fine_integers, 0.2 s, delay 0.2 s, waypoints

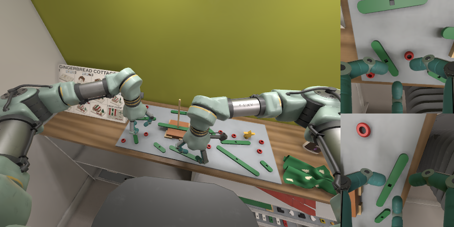R 387 -54 52, -1 1 -100, -90 43 2, 40, tips 0 -28 133, 24 14 133, -24 14 133. L 481 192 68, -1 1 -100, 44 -90 -1, 36, tips 0 30 136, 21 -12 131, -21 -12 131. Base. Camera 106 9 566, 69 7 -72, 11 -99 0
38674,-5360,5208,16658,-26541,-214,3985,0,-2813,13295,2422,1409,13252,-2386,1393,13268,48112,19191,6754,-30509,-7138,70,3594,0,2994,13632,2072,-1209,13125,-2071,-1208,13125,0,0,0

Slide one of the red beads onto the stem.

36597,-18672,5369,14785,-27674,-48,4002,0,-2809,13201,2345,1434,13205,-2413,1398,13280,48653,17424,4173,-30559,-7137,9,3878,0,2895,13232,2368,-1418,13197,-2368,-1417,13197,47,16,-8
